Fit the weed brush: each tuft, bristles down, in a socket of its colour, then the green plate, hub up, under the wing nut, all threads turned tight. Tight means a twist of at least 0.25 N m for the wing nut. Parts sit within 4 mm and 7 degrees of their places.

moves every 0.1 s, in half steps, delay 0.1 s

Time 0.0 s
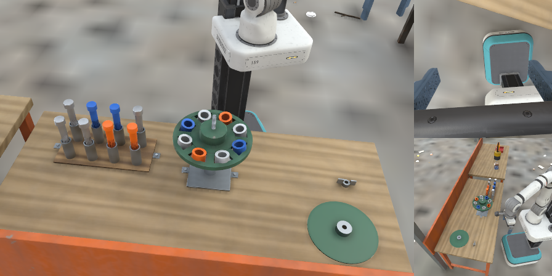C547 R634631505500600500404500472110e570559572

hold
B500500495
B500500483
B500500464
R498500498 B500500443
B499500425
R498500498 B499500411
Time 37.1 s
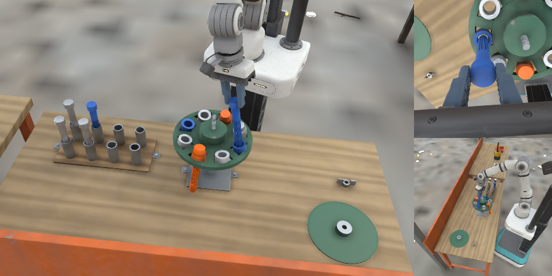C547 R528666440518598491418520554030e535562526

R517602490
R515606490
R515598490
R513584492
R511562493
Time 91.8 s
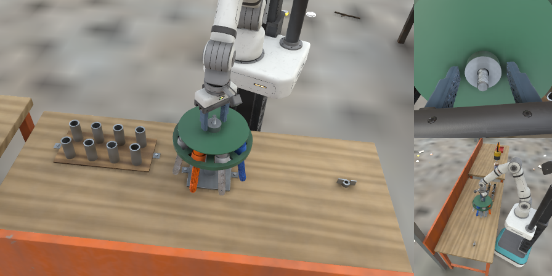C547 R515687446500600500420500440053e532567515

R551446476500484500500
R579494465502476500500
R596534459502470500500
R602548460500468500500
R602552470498468498500
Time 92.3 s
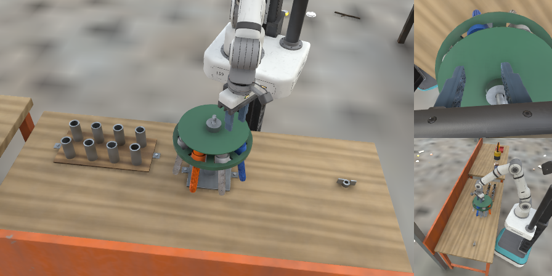C547 R532684439500600500432500427044e538567513

R604554476500468498500
R603554482500468500500
R604554486500468500500
R605554495498468498500
R605554499498468498500
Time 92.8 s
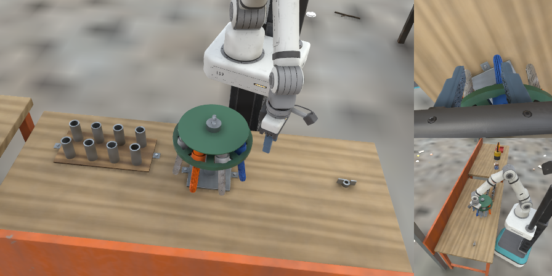C547 R558698434499600500455500411044e549574501

R604552503500468498500
R606552507500468500500
R606552509500470500500
R605552511500470498500
R605552511500468498500
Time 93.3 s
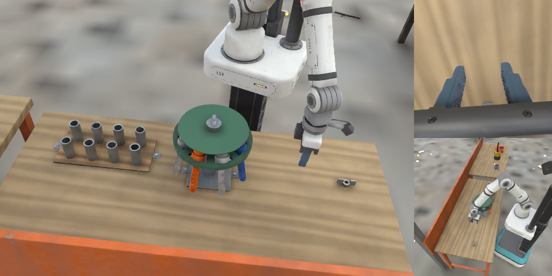C547 R585712435499600500481500402044e563582494

R605554513500468498500
R605552513498468500500
R605552513498468500500
R603550512500470498500
R599550512500470498500
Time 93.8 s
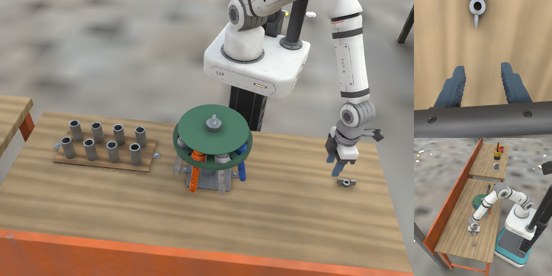C547 R612725438499600500510500400044e581593489

R580540508500476498500
R556528507500484500500
R528514503500492500500
hold
R502500500
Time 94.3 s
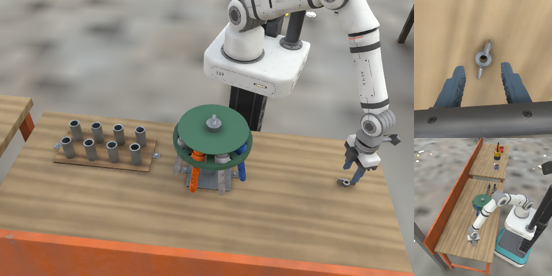C547 R627733440499600500525500403044e592603488

hold
hold
R498512500
R498524498500502500500
R498540498
R498546500
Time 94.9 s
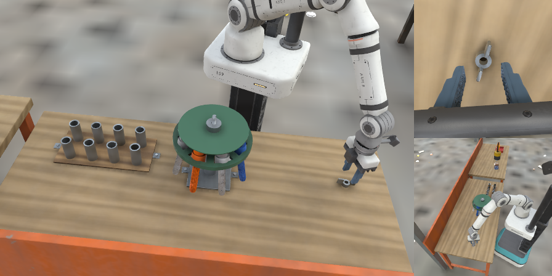C547 R627736439500600500524500403044e593606487

R498544502
R500534500500500498469
R500520500
hold
R500500500
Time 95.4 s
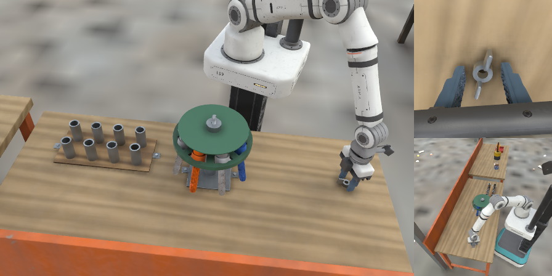C547 R627745440500600501524500403040e594611484

hold
hold
hold
hold
R500482500
R498462500
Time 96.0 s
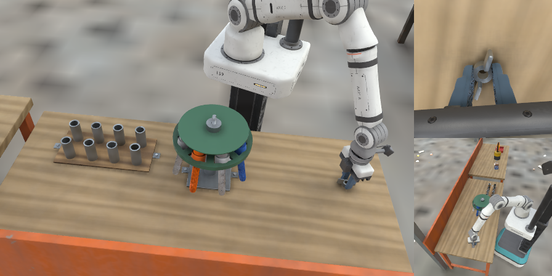C547 R627745440500600501524500403022e594611484

R486430500
R469410502
R441406505
R419418506
R403432506
